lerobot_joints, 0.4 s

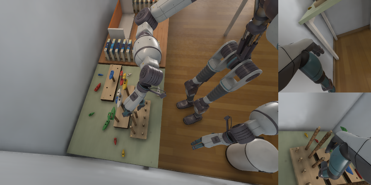R joints 67 22 -76 108 20 -79 63, 625 131 895, 6 2 -100, 95 29 6, 20, tips 24 30 133, 25 86 135, 9 55 92. L joints -32 13 18 121 30 -41 -13, 249 382 652, 0 0 -100, -100 0 0, 119, tips 21 14 152, 30 -130 154, 6 -130 154. Torso joints 531. Base. Camera 618 406 1627, -6 -46 -89, -96 27 -8
{"right_j1.pos": 66.7, "right_j2.pos": 21.6, "right_j3.pos": -76.4, "right_j4.pos": 107.9, "right_j5.pos": 19.7, "right_j6.pos": -78.8, "right_j7.pos": 63.5, "right_grip.pos": 17, "right_thumb_x.pos": 24.0, "right_thumb_y.pos": 29.7, "right_thumb_z.pos": 133.5, "right_index_x.pos": 25.2, "right_index_y.pos": 86.5, "right_index_z.pos": 134.9, "right_middle_x.pos": 8.6, "right_middle_y.pos": 54.6, "right_middle_z.pos": 92.5, "left_j1.pos": -32.1, "left_j2.pos": 12.6, "left_j3.pos": 18.0, "left_j4.pos": 121.0, "left_j5.pos": 30.1, "left_j6.pos": -41.1, "left_j7.pos": -12.9, "left_grip.pos": 100, "left_thumb_x.pos": 21.4, "left_thumb_y.pos": 13.6, "left_thumb_z.pos": 151.9, "left_index_x.pos": 29.9, "left_index_y.pos": -129.6, "left_index_z.pos": 153.6, "left_middle_x.pos": 5.8, "left_middle_y.pos": -130.2, "left_middle_z.pos": 154.5, "t1.pos": 531.4, "forward.pos": 0.0, "left.pos": 0.0, "turn_left.pos": 0.0}

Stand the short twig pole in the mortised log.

{"right_j1.pos": 66.2, "right_j2.pos": 21.6, "right_j3.pos": -76.6, "right_j4.pos": 107.3, "right_j5.pos": 19.1, "right_j6.pos": -78.1, "right_j7.pos": 63.4, "right_grip.pos": 12, "right_thumb_x.pos": 24.0, "right_thumb_y.pos": 33.7, "right_thumb_z.pos": 133.5, "right_index_x.pos": 25.2, "right_index_y.pos": 81.5, "right_index_z.pos": 135.9, "right_middle_x.pos": 8.7, "right_middle_y.pos": 53.9, "right_middle_z.pos": 92.1, "left_j1.pos": -32.1, "left_j2.pos": 12.6, "left_j3.pos": 18.0, "left_j4.pos": 121.0, "left_j5.pos": 30.0, "left_j6.pos": -41.1, "left_j7.pos": -12.9, "left_grip.pos": 100, "left_thumb_x.pos": 21.4, "left_thumb_y.pos": 13.5, "left_thumb_z.pos": 151.9, "left_index_x.pos": 30.0, "left_index_y.pos": -129.5, "left_index_z.pos": 153.6, "left_middle_x.pos": 5.8, "left_middle_y.pos": -130.1, "left_middle_z.pos": 154.5, "t1.pos": 531.4, "forward.pos": -0.1, "left.pos": 0.1, "turn_left.pos": 0.0}
